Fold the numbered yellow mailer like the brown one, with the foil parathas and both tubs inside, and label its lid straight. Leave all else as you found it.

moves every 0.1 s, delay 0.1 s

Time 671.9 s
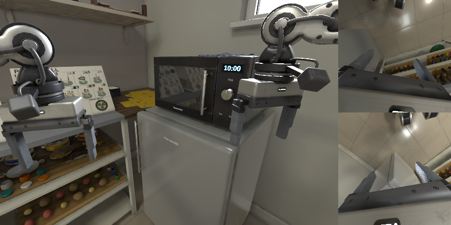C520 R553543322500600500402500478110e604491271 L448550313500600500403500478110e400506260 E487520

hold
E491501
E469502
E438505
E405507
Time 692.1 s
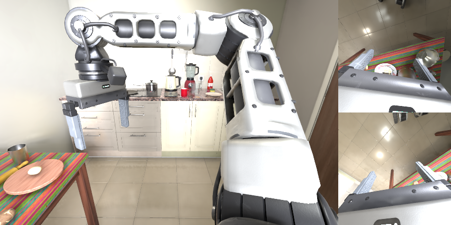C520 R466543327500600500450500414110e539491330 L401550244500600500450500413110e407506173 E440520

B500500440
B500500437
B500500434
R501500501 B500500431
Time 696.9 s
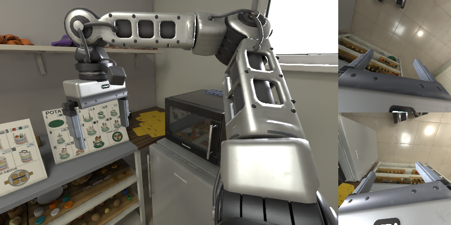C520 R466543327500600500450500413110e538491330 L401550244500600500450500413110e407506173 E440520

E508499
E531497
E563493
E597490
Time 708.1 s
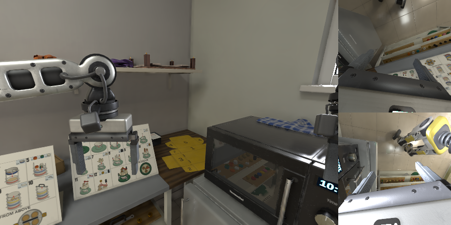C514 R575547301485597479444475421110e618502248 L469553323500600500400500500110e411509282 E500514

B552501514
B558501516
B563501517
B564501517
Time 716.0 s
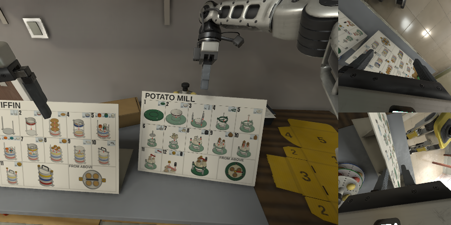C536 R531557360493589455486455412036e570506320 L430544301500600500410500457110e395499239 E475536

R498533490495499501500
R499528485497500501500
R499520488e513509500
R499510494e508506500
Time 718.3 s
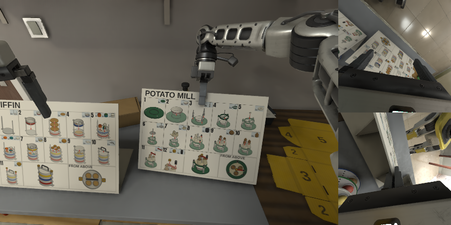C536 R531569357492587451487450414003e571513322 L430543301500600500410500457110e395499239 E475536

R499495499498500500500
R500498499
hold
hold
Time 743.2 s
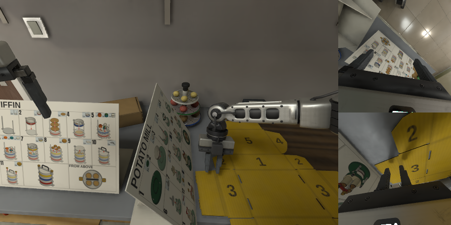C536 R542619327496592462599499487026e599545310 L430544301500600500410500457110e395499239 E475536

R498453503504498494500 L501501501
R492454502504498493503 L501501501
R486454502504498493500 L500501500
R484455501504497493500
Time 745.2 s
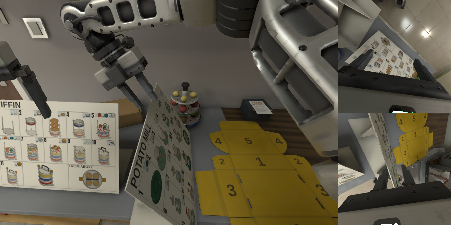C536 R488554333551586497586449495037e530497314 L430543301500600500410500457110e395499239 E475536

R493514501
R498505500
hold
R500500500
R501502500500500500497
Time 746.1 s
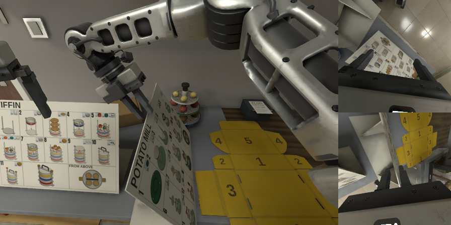C536 R488564334550586497586449495024e529502316 L431543301500600500410500457110e395499239 E475536

R509515499
R505511499
R504511500
hold
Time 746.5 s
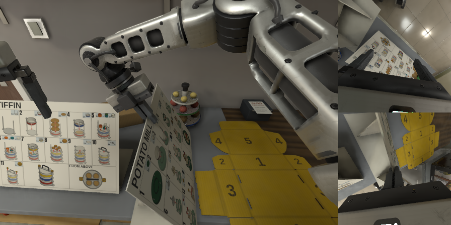C536 R492569334550587497586450495003e532503318 L431544301500600500410500457110e395499240 E475536

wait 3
R504507500
R504503500
R503496499
R502488497500499499500
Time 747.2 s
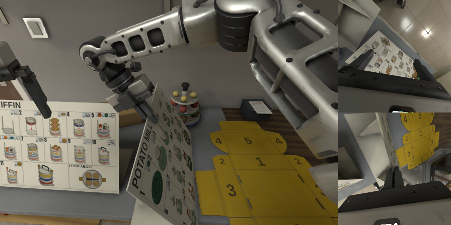C536 R492569333550587497586450495003e533503318 L430544301500600500410500457110e395499239 E475536

R500482496
R500482495
R499487497
hold
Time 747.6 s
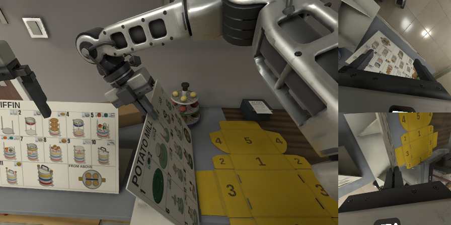C536 R493564332550587498587450496003e534500317 L431543301500600500410500457110e395499239 E475536

hold
R500498499500500498500
hold
B500500499
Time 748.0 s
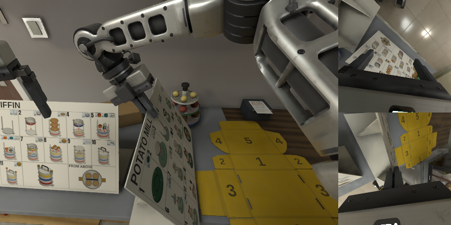C536 R493563331550587498587450496003e534499316 L431543301500600500410500457110e395499239 E475536

B500500492
B500500479
B500500463
R502498500 L502500501 B500500450
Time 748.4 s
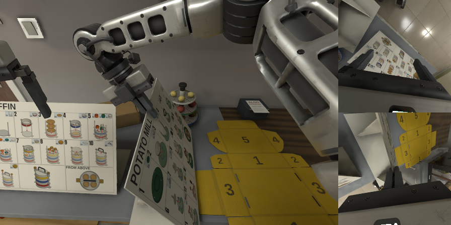C536 R493563331550587498586450496003e534499316 L431543301500600500410500457110e395499239 E475536

B500500440
R501498500500500498500 B500500433
B500500429
B500500429
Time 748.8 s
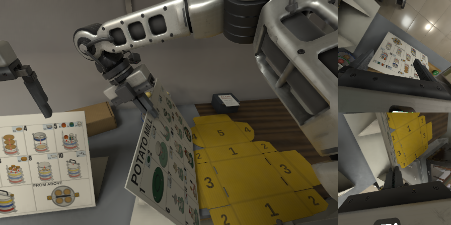C536 R493563331550586498586450496003e534499316 L431544301500600500410500457110e395499239 E475536

B500500433
B500500441
B500500451
B500500463
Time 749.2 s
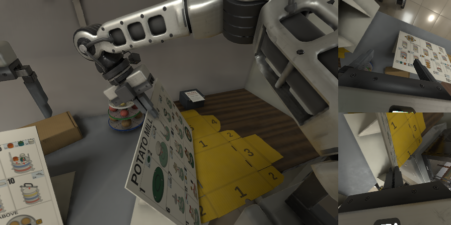C536 R493563332551586498586449496003e533499316 L431544301500600500410500457110e395499239 E475536

L499500499 B500500478
R499498499
R498498499 L498500498
hold
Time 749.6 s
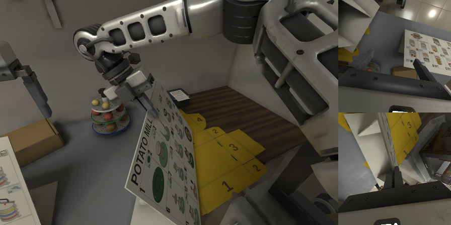C536 R493563331551586498586449496003e533499316 L431543301500600500410500457110e395499239 E475536

L500500500
hold
hold
hold
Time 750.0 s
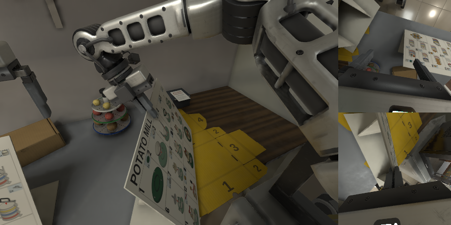C536 R492563331550586498586449496003e533499316 L430544301500600500410500457110e395499239 E475536

R504496522500496498500
R509495544500491498500
R519495546501489499500
R527496536500488499500
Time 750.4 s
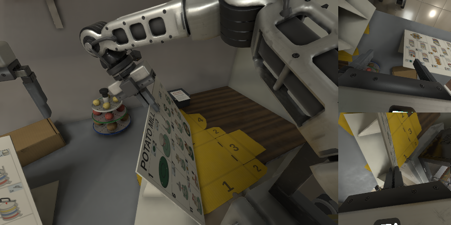C536 R494562341551586501586449502003e533501317 L430544301500600500410500457110e395499239 E475536

R536495529500488498500
R542496527500487498500
R545496524500489498500
R545497520499491498500
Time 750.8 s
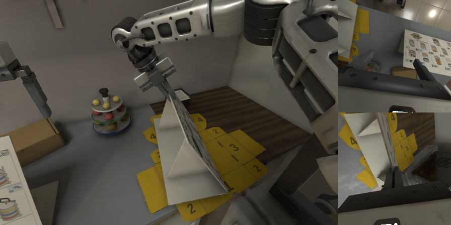C536 R509562355549586512584449519003e546500319 L430544301500600500410500457110e395499239 E475536

R546497517500493499500e540498497
R547497514500494499500e541498494
R547497513500495498500e539499492
R547498514500496498500e536503492
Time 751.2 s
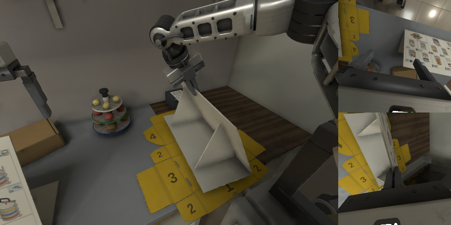C536 R529561363547586518581450530003e565500318 L430544301500600500410500457110e395499239 E475536

R546498516500496498500e536509492
R545497518500497498500e534514493
R544497519500499499500e529514493
R545498519e526515493
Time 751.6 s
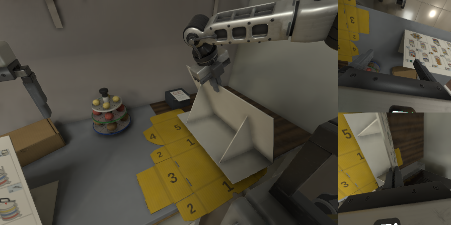C536 R549561370546586521578449536003e580504315 L430544301500600500410500457110e395499239 E475536

R545498519
R545498519
R544498519501500498500e516514495
R544499519e514514495
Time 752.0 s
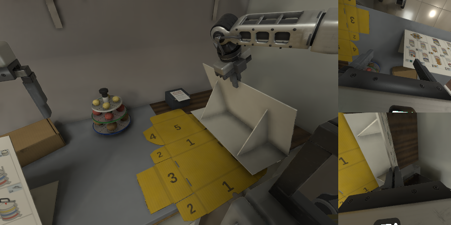C536 R569562379546586520579450536003e590510312 L430544301500600500410500457110e395499239 E475536

R545499519e510509495
R545499519e506507497
R546499519e504508499
R547501518e502509501
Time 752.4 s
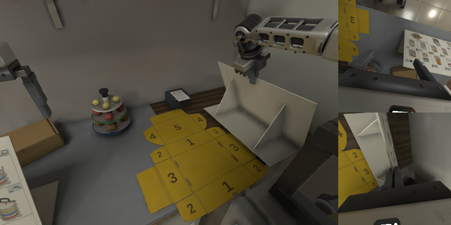C536 R589562387546586521578449536003e595515311 L430544301500600500410500457110e395499239 E475536

R546503517e499508502
R542505514e497506503
R530508510
R518511506
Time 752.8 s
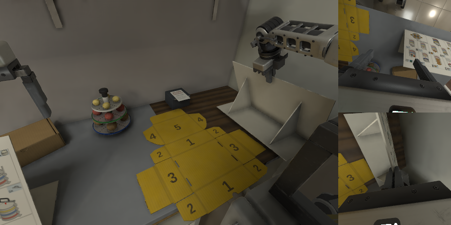C536 R610565395546586521578449536003e595519312 L430543301500600500410500457110e395499239 E475536

R507510503
R501507502
hold
R499503500
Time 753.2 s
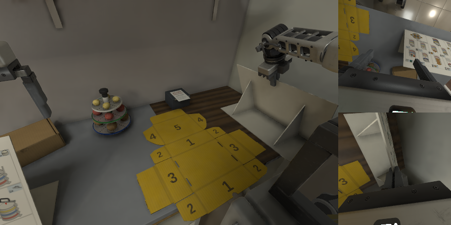C536 R615569397546586521578449536003e595521313 L430544301500600500410500457110e395499239 E475536

hold
hold
R500499500
hold
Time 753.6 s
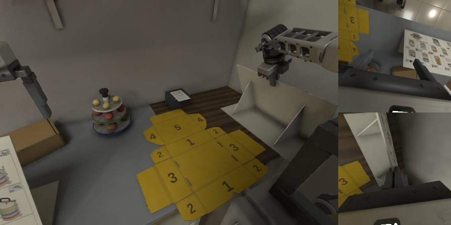C536 R615569397546586521578449536003e595521313 L430544301500600500410500457110e395499239 E475536

hold
R499498500
hold
hold
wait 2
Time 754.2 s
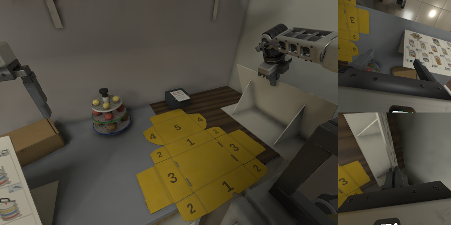C536 R615569396546586521578449536003e595521313 L430544301500600500410500457110e395499239 E475536

hold
R500500500500500500535
hold
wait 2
R500498499 L502502501500500500496
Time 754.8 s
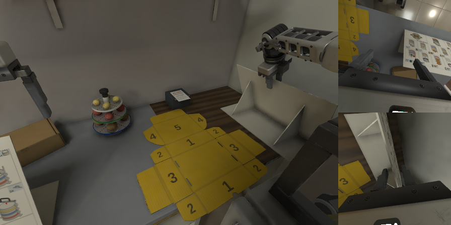C536 R615569397546586521579450536038e595521313 L430544301500600500410500457110e395499239 E475536

R494487497 L513514503502500501500
R486476494 L524528506503500502493
R476470489501500501503 L529535507503499502500
R469472487502499502500 L530535508504499501489
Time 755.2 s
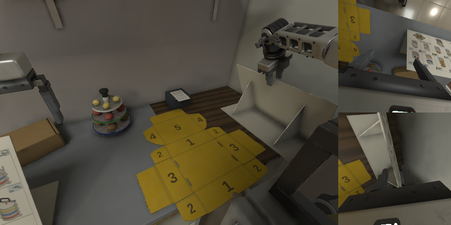C536 R612564395546586521578449536038e595519312 L436550302499600502410500457110e396501242 E475536

R462484496506497507500 L530535509504499501500
R457498506509494512500 L529534509504500502494e514506521
R454504511510493514500 L529534510504500502500e516505521
R454502512510493514500 L528534511504499501496e518508523
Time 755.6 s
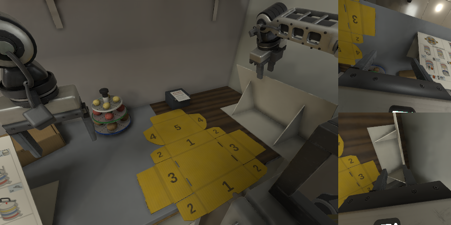C536 R596556393536588531581454536041e599517309 L449565306496600508410500456096e401504251 E475536

R453499512511493514503 L527534511504499501500
R454497511511493514500 L527534512504500501497
R455495510511493514500 L527535512503500501500
R456493510511493514500 L527534513503499501500
